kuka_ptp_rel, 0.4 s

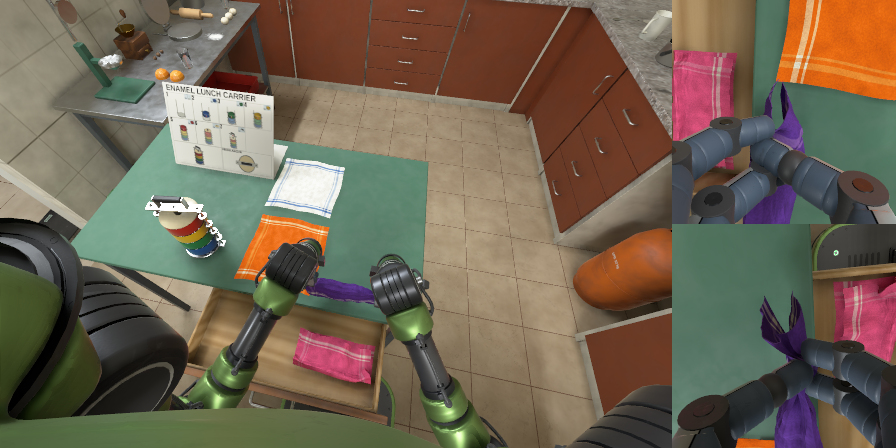R joints -39 -14 134 -24 -87 -147, 356 -56 961, 0 0 -100, -100 0 0, 0, tips 0 9 139, 12 18 145, -12 18 145. L joints -22 -21 139 -14 -80 -160, 357 137 962, 1 0 -100, 100 0 1, 0, tips 0 -11 137, 12 -14 144, -12 9 140. Torso joints 679. Base. Camera 99 14 1670, 52 11 -85, 21 -98 0

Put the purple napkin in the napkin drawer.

R: PTP_REL {A1 -8.46, A2 -5.40, A3 3.29, A4 -4.28, A5 -1.52, A6 7.60}
L: PTP_REL {A1 -4.90, A2 -8.65, A3 4.20, A4 -3.22, A5 3.00, A6 5.63}
L: GRIP(0.2)
